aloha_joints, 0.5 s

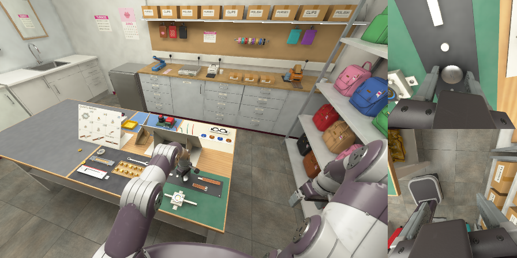R joints 43 16 20 106 0 37 -43, 323 -433 253, 0 0 -100, 0 -100 0, 94. L joints -10 69 15 60 0 36 64, 549 101 25, -1 0 -100, 81 -59 0, 53. Torso joints 838. Base. Camera 28 5 874, 77 6 -64, 7 -100 0
[-0.176, 1.208, 0.261, 1.049, 0.006, 0.626, 1.110, 0.56, 0.752, 0.277, 0.357, 1.857, 0.000, 0.651, -0.752, 1.00, 0.838, 0.000, 0.000, 0.000]

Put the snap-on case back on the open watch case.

[-0.177, 1.205, 0.264, 1.053, 0.000, 0.621, 1.115, 0.34, 0.752, 0.277, 0.357, 1.857, 0.000, 0.651, -0.752, 1.00, 0.838, 0.000, 0.000, 0.000]
